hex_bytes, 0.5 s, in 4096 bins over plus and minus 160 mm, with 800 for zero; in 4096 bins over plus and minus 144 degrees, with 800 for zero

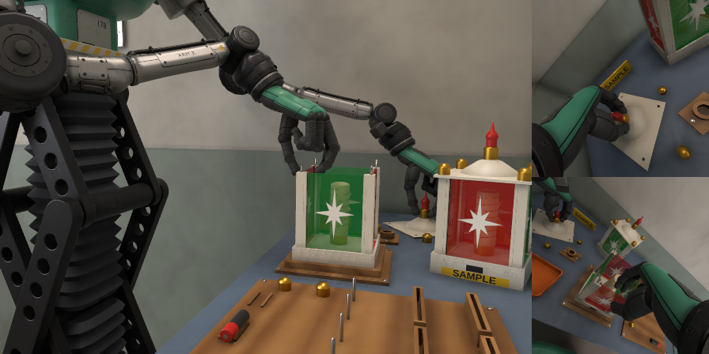R 69 73 696, 6 100 -2, 95 -6 -32, 25, tips 15 26 124, 24 67 125, 6 67 125, -10 41 66, -22 40 59. L 340 186 896, -1 100 0, -88 -1 48, 17, tips 15 -30 125, 23 -62 125, 6 -62 126, -10 -43 56, -22 -42 51. Base. Camera 1028, 0 13 99, 100 0 0

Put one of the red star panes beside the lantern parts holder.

8087F8892800800800D357FC8308008007B88008007C78008008008008008008008037FE72F800800800A4F80086580180578E8017FF78D7F380382E87B80681E859800800800
